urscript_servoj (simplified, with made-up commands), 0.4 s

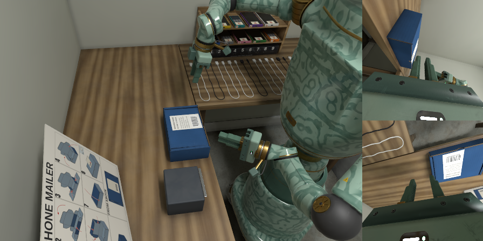R joints 77 56 -75 122 107 -111 102, 437 -243 185, 18 -2 -98, 4 100 -1, 36. L joints 62 29 -123 115 -35 -85 50, 391 4 101, 80 -60 -5, 5 -2 100, 12. Torso joints 349. Base. Camera 658 535 766, -15 -68 -71, -98 19 3
right: servoj([1.3522, 0.9806, -1.3127, 2.1326, 1.8640, -1.9395, 1.7839])
right: rq_move(172)
left: servoj([1.0786, 0.5119, -2.1533, 1.9990, -0.6079, -1.4771, 0.8791])
left: rq_move(227)
set_torso([0.349])
set_base([0.000, 0.000, 0.0000])

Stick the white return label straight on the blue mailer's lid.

right: servoj([1.3620, 0.9955, -1.3093, 2.1388, 1.8811, -1.9460, 1.7796])
right: rq_move(144)
left: servoj([1.0871, 0.5742, -2.1699, 2.0702, -0.6349, -1.4897, 0.8633])
left: rq_move(171)
set_base([0.000, 0.000, -0.0003])
